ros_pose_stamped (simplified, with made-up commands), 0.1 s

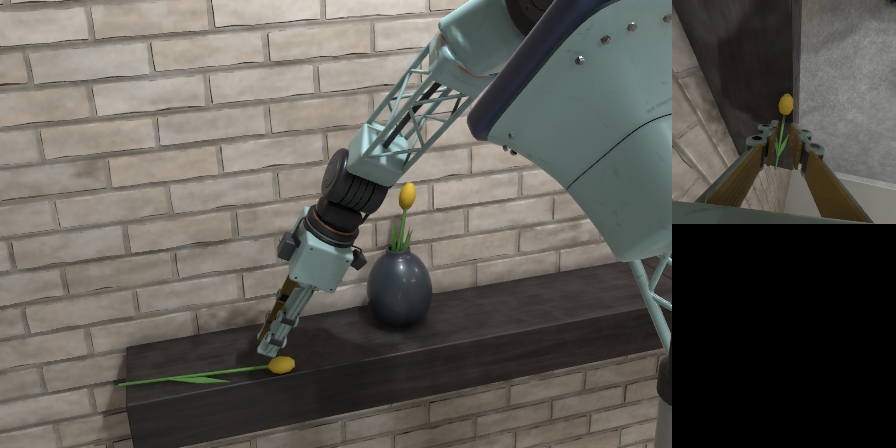R 717 440 1203, 25 43 -87, -97 17 -19, 23. Camera -420 585 1839, 91 -22 -35, -26 -97 -5
pose: {position: {x: 0.7172, y: 0.4400, z: 1.2033}, orientation: {x: -0.638, y: 0.726, z: 0.083, w: 0.244}}
gripper: {position: 0.0230}

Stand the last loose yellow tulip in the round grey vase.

pose: {position: {x: 0.7188, y: 0.4419, z: 1.1986}, orientation: {x: -0.638, y: 0.725, z: 0.084, w: 0.244}}
